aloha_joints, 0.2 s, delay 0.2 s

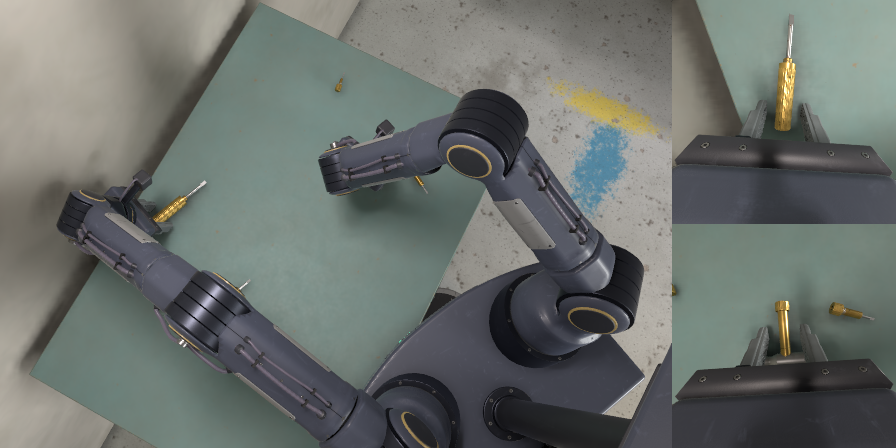R joints -26 61 -7 93 -55 55 -39, 492 -124 24, 12 -49 -86, -97 -24 0, 41. L joints 8 71 -25 38 25 73 69, 658 294 25, 2 -34 -94, -100 -6 0, 44. Torso joints 573. Base. Camera 216 189 1212, 18 -14 -97, -61 -79 0
[0.148, 1.244, -0.436, 0.663, 0.437, 1.270, 1.204, 0.40, -0.456, 1.067, -0.120, 1.629, -0.955, 0.965, -0.677, 0.37, 0.573, 0.000, 0.000, 0.000]

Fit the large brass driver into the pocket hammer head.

[0.151, 1.259, -0.433, 0.661, 0.439, 1.254, 1.202, 0.40, -0.447, 1.082, -0.128, 1.629, -0.967, 0.942, -0.668, 0.37, 0.573, 0.000, 0.000, 0.000]
